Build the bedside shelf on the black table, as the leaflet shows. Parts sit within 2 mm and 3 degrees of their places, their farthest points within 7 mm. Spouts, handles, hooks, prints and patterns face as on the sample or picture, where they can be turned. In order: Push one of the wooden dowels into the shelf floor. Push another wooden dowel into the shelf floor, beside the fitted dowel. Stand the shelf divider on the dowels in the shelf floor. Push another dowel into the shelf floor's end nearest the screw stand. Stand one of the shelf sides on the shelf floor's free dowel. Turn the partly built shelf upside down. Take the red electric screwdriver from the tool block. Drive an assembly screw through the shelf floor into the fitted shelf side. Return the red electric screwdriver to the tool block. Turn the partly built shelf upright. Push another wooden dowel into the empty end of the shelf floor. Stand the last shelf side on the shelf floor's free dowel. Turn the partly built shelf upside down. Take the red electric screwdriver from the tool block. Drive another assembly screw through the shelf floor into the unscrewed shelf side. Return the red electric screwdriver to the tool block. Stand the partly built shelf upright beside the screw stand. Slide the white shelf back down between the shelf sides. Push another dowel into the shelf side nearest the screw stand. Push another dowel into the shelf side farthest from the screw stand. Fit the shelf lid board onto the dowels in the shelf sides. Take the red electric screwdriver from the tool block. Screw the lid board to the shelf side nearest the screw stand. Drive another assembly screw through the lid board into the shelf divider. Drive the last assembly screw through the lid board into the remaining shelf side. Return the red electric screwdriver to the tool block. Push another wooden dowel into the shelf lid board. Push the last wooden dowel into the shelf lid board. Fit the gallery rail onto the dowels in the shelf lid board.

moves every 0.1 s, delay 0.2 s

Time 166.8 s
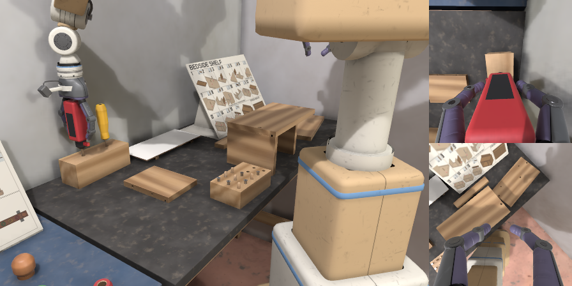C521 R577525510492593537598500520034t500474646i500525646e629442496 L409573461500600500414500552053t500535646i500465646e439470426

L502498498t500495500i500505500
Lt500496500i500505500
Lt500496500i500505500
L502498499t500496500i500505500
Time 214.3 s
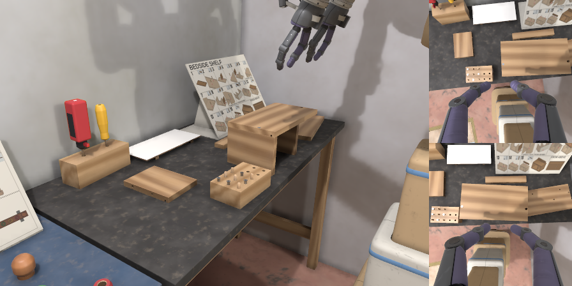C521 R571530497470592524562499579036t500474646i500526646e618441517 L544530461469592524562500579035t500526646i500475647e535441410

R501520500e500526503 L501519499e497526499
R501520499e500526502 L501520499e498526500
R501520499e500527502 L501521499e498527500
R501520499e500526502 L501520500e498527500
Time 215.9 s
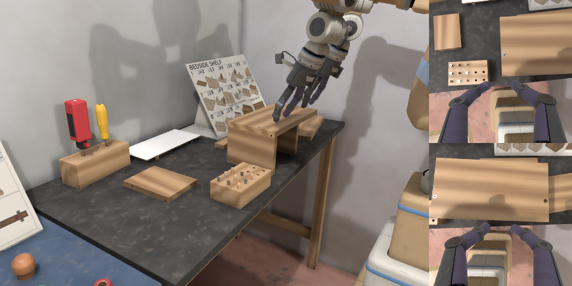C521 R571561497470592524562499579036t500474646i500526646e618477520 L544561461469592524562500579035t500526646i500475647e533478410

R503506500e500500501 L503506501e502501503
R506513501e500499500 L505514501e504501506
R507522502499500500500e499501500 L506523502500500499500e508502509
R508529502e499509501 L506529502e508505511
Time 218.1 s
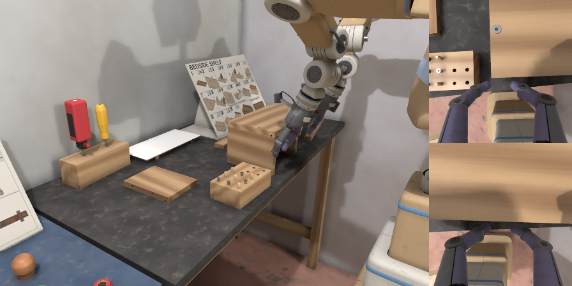C521 R572590500468591526562500579036t500474646i500526646e615494518 L545590464467591525561500579035t500526646i500475647e538493419

R488507509511500515500 L489507509512501515500e506525503
R488503509512500516500e498522491 L489503509513501515500e504531498
R489500509513500516500e500526492 L488500509513500516500e505531497
R489498509513500516500e501527492 L488497509513500516500e506529496
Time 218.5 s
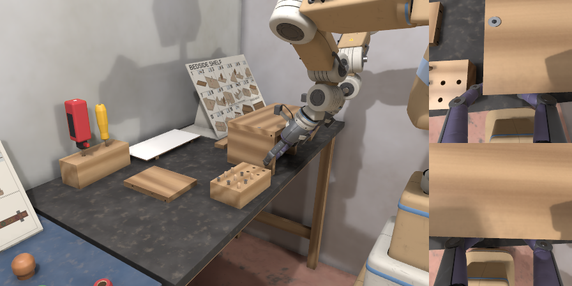C521 R567595504452579538562500579036t500474646i500526646e613503514 L539596469452579538562500578035t500526646i500475647e541504420

R490495508512500516500e504527494 L490495508513500516500e507527497
R491493507512500516500e505526494 L491493507512500516500e509524498
R492490507513500516500t500504499i500494499 L492491507512500516500t500496499i500506498e510521499
R492488506513500516500t500518494i500474490 L492489506513500516500t500483495i500525491e510518500
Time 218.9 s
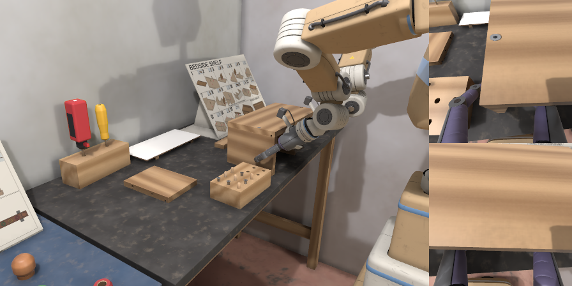C521 R561594508436559550562500579036t500474646i500526646e615514511 L534594473436558550562500579035t500526646i500475647e544515419

R492488505512500516500t500508498i500488497 L492488506513500516500t500493498i500511497
R493488506511500515500t500520492i500472487 L493488506512500514500t500481493i500527488
R493489506510500513500t500491503i500511504 L494489506510500512500t500509503i500489504
R493491505508500510500t500489504i500514505 L494491505508500510500t500511504i500487505
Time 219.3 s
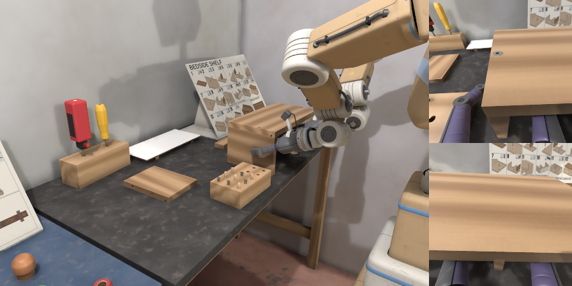C521 R557590512426534558562500578013t500484643i500513643e616522507 L529590476426534558561500579013t500516643i500486643e548522419

R494493503506500507500t500508498i500486496 L496493504505501507500t500492498i500514496
R497497502t500529486i500460476 L497496502t500471486i500540476
R499498501t500541474i500446457 L498497502501500501500t500459474i500554456
Rt500502500i500493498 L500498501t500498500i500508498
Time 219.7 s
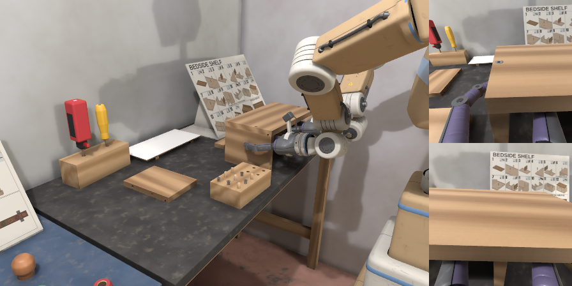C521 R554587514423518561562500578014t500484644i500514645e615524503 L527587479423518561562500578014t500516644i500486645e551524420

Rt500517492i500472485 Lt500483493i500529485
R501498499t500530482i500456467 Lt500470482i500545466
Rt500535477i500452459 Lt500466477i500549458
Ri500451459 Lt500466476i500550457
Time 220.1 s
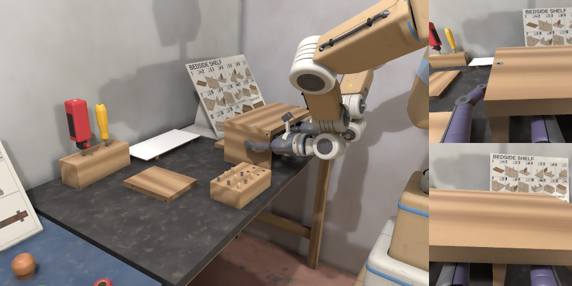C521 R554587515423518561562500578010t500487644i500512644e615524503 L526587479423518561562500579009t500513644i500487645e552524421

Lt500466477i500549458
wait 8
R501496499 L501496499
R501494499 L501494499
R502490499499500499500 L501490499499500499500
R502486499498500497500 L502487498498500498500
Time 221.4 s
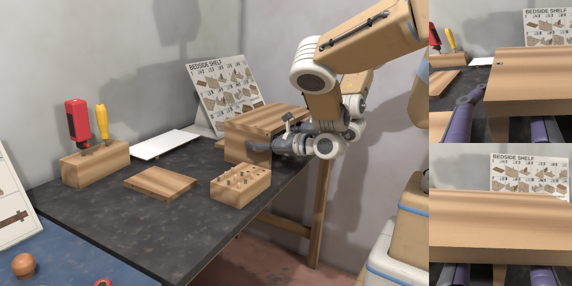C521 R554587514423518561562500578009t500487643i500512644e615524504 L526587479423518561562500579008t500513643i500488645e551523420

R502482499496500495500 L503484498496500495500
R503481498493500492500 L502482497493500491500
R504480497491500489500e510484529 L503481497491500488500
R503480497490500487500e512485529 L504481497489500487500e478486488
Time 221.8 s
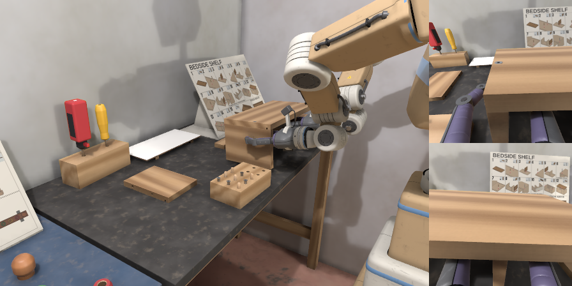C521 R554582514424526560562500578009t500487644i500512644e617520511 L527582479424526559561500579008t500513643i500488645e545520417

R503482497489499486500e510487523 L504483497489500486500e481485488
R504484496488499485500e506486516 L504485496488500485500e484483493
R504486496488500485500e498476510 L504487497488500485500e488477498
R503487497488500485500e494465508 L504489497488500485500e490467501
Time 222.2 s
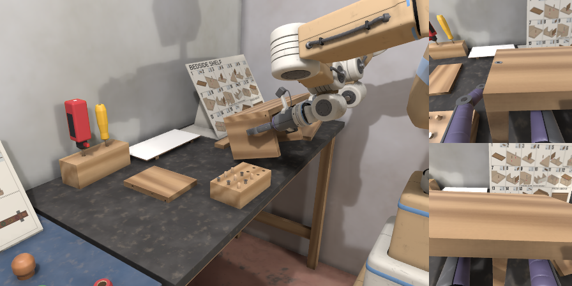C521 R555576513432550553562500579009t500487644i500512644e622515521 L528576478432550553561500579008t500513643i500488645e537514412

R503490497489500485500e495461507 L503492497489500485500e491463501
R503493497488500485500e497463506 L503494497488500485500e493464500
R503496497488500485500e499467504 L503496497488500485500e496468501
R503498498488500485500e499472502 L503498498488500485500e499470502
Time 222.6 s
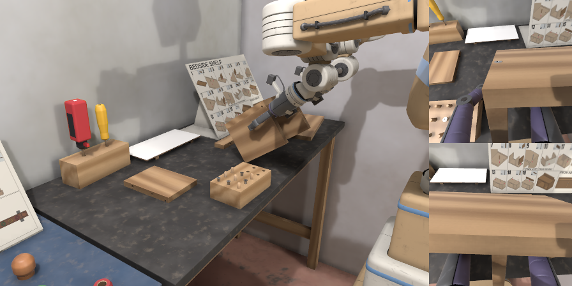C521 R556574512446572543562499579009t500487644i500512644e620501523 L529574477445572543561500579008t500513643i500488645e533500413

R503499498488500485500 L502500498488500485500e500477502
R502501498487500485500 L502503498488500484500
R502505498487500485500e495496494 L502506498488500484500
R502507498488500486500e492492490 L501508498489500485500
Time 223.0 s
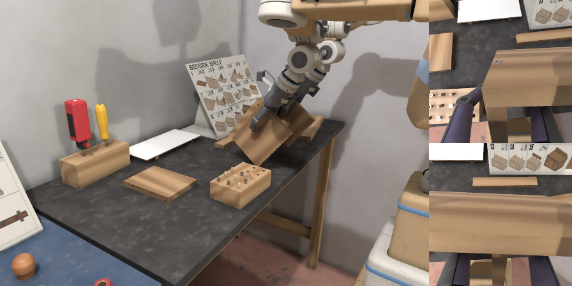C521 R558575511464589529562499579009t500487644i500512644e619493524 L530575476463589528562500579008t500513643i500488645e533491413

R501507499490500487500 L502508498490500487500
R501507499491500489500 L502509498491500489500
R501509499493500492500 L501510499493500492500
R500507500496500496500 L500508501496500495500
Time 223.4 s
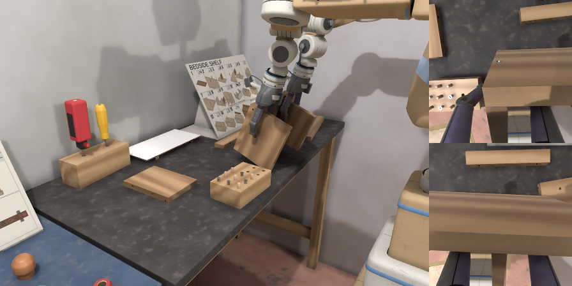C521 R558579511484598513562499579009t500487644i500512644e616492519 L531579475484598513562500579008t500513643i500488645e537493417

R498506502498500499500 L498507502
R496505503 L496507503500500500500
R494505504 L494507503
R494505504 L494507504
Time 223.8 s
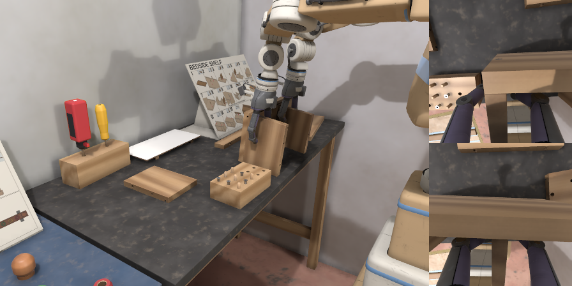C521 R558584512490599507562500579009t500487644i500512644e613495515 L530584476491599507562500579008t500513643i500488645e541496421

R495504504 L495507503
R496505503 L496509503
R496506503 L497510502
R497507502 L497511501
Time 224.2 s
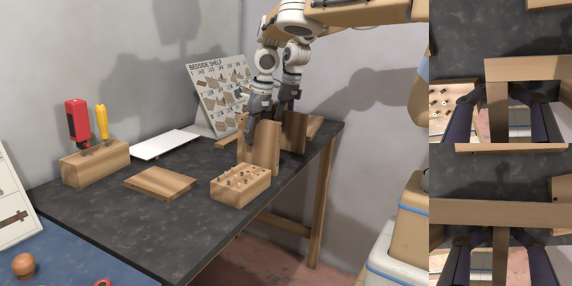C521 R555586513490599507562501579009t500487643i500512644e611497512 L528585478490599507561500579008t500512643i500487644e545497424

hold
R499507501
hold
hold
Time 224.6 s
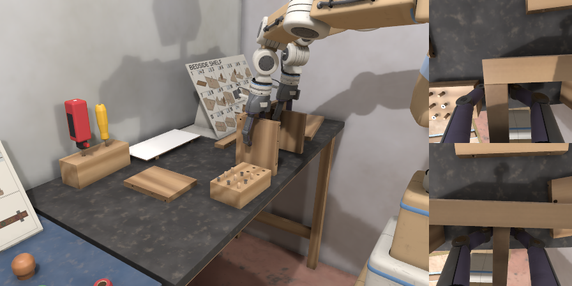C521 R554586514490599507562501579009t500488643i500513644e611497510 L527586479490599508561500579008t500512643i500487644e547498425

R500505500 L500507500
R500504500 L500506500
R501502500 L500504499
Rt500526485i500460473 L501503499t500474485i500541473
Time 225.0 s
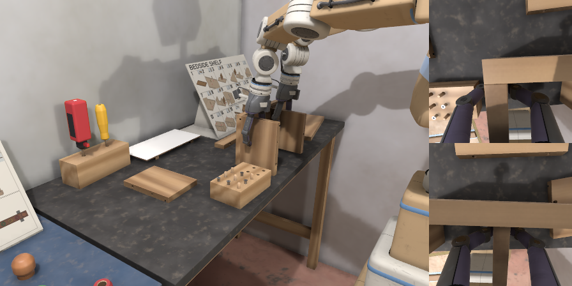C521 R554586514490599508562500579009t500488643i500513644e611497510 L527586479490599508561500579008t500512643i500487644e547498425

R502501499t500510496i500484494 L502502499t500490496i500516494
R502500499t500499500i500501500 L502501498t500501500i500500501
R503500498501500502500t500497500i500502500 L502501498501500502500t500503500i500498500
R504500498503500504500t500495500i500504500 L503500497503500504500t500505500i500497500
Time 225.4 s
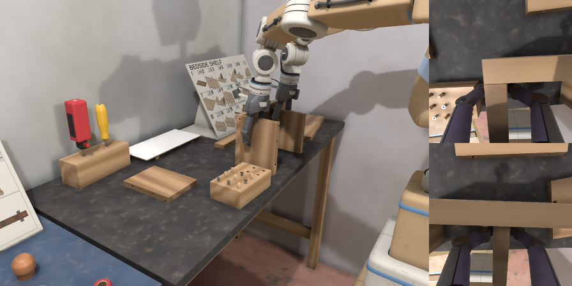C521 R554586514490599507562501579011t500486643i500514645e611497511 L527586479490599507562500579011t500513643i500486645e546498425

R505498497506500507500t500490502i500509501 L505497496506500507500t500510501i500491500
R506496496508500509500t500490502i500510501 L506495494508500510500t500510502i500490501
R507493495510500512500t500494502i500507501 L506494493510500513500t500507502i500492501
R508492495512500514500 L507493493512500514500t500503502i500497501
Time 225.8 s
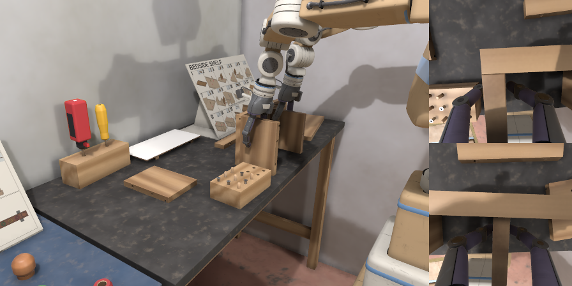C521 R555586514481597515561500579028t500477645i500521646e615496518 L528586478480597515561501579027t500522644i500478646e539497419

R509492494513500516500t500499501i500501501 L508492493513500515500
R509493493512500515500 L509492493512500515500
R508494493512500515500 L508494494511500515500
R508496494512500516500 L508497494512500516500
